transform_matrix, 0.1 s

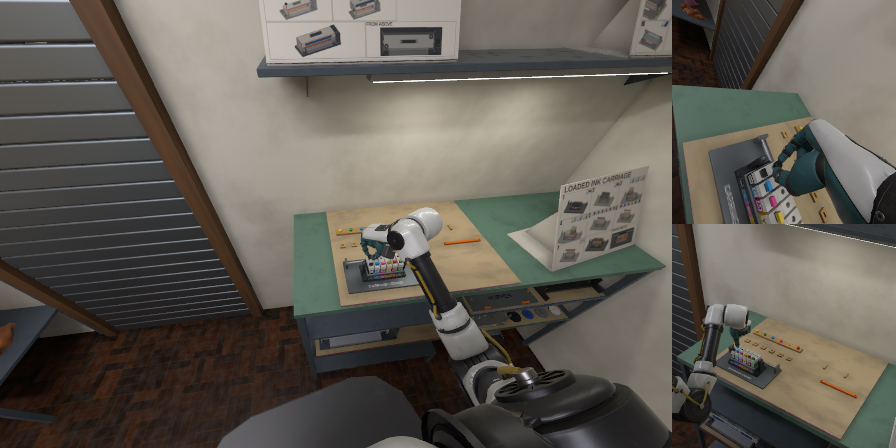R 462 -269 113, 4 2 -100, 87 48 4, 2, tips 16 35 124, 16 58 125, 7 45 62, -10 43 56, -22 42 51. Base. Camera 75 -30 665, 69 -22 -69, -31 -95 0
matrix: -0.484 0.874 0.040 0.462 0.875 0.484 0.017 -0.269 -0.004 0.043 -0.999 0.113; gripper: 0.002; thumb: 0.016 0.035 0.124; index: 0.016 0.058 0.125; middle: 0.007 0.045 0.062; ring: -0.010 0.043 0.056; little: -0.022 0.042 0.051
base: 0.000 0.000 0.000

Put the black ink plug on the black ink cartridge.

matrix: -0.484 0.874 0.039 0.463 0.875 0.484 0.018 -0.269 -0.003 0.043 -0.999 0.111; gripper: 0.000; thumb: 0.017 0.045 0.121; index: 0.017 0.049 0.122; ring: -0.011 0.043 0.055
